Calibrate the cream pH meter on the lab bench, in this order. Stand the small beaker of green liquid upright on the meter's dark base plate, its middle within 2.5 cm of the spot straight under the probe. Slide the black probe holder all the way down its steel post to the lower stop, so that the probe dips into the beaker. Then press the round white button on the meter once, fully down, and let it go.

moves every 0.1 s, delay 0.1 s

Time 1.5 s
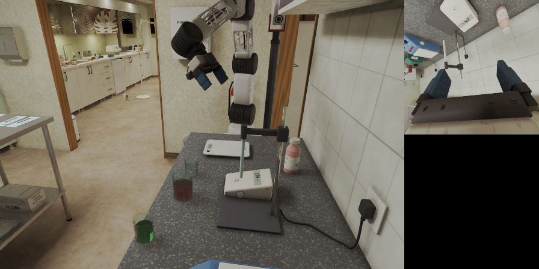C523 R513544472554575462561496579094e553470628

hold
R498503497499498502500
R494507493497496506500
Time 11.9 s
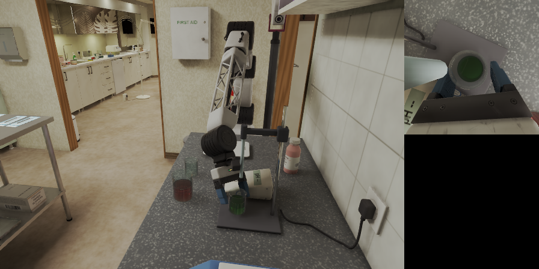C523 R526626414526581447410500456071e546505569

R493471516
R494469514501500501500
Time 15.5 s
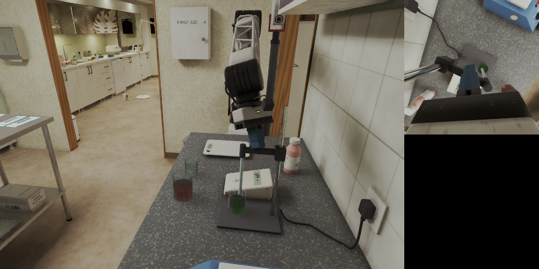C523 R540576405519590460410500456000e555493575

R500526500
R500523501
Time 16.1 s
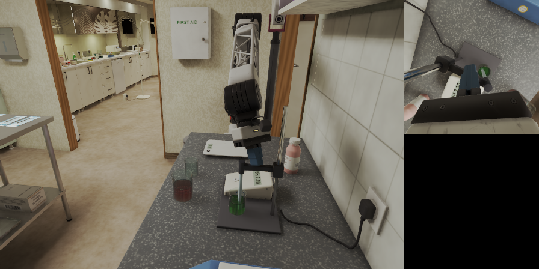C523 R540590405519590460410500456000e554496572

hold
hold
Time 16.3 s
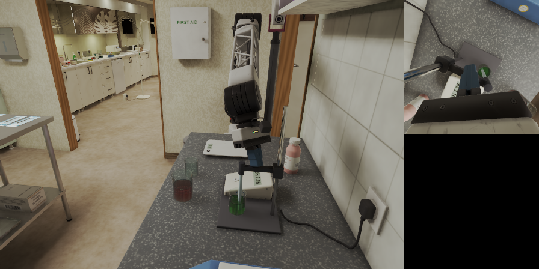C523 R540590405519590460410500456000e554496572

R500495501
R498488504
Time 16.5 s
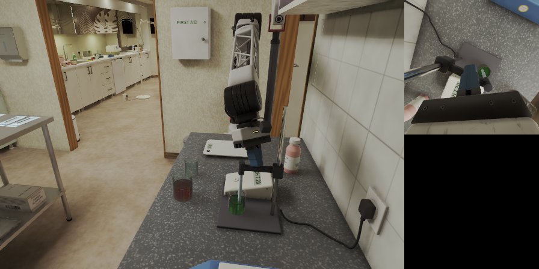C523 R540590405519590460410500456000e554496572

R494485514500504500500
R489490526501509500500
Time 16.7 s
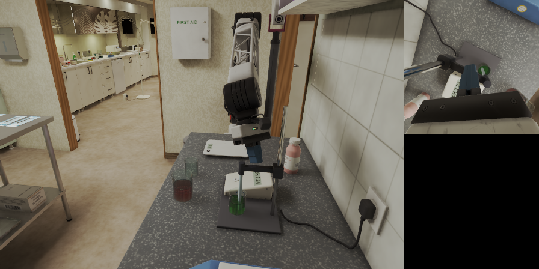C523 R539587407519590460410500457000e554495573

R485500536501514500500
R482510542501517500500
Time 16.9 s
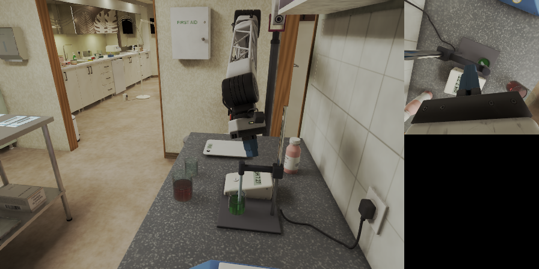C523 R536586413516590459406500465000e554492578

R482518541501518500500
R484524538501518500500
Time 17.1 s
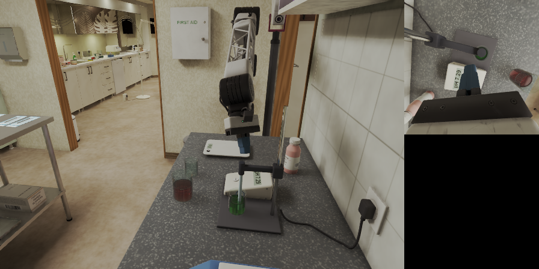C523 R532589423510590458403500478000e555489586

R487531532501518500500
R489537526500517500500
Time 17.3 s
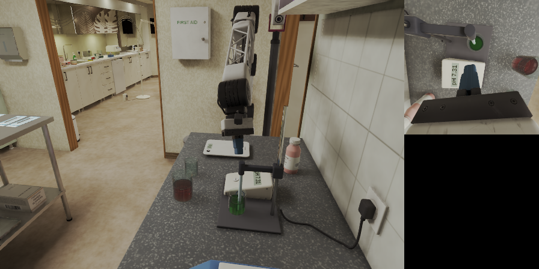C523 R530593429506590457401501488000e555487591

R491542521500516501500
R494543516501515501500
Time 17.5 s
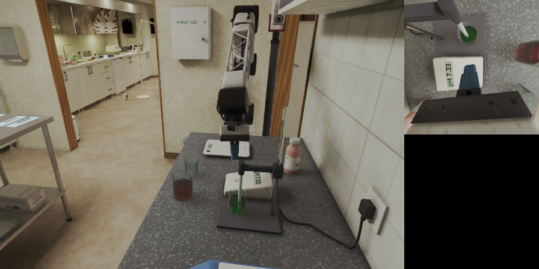C523 R527603436499590457400501504000e555486594

R498537510500510500500
R501529505500505500500
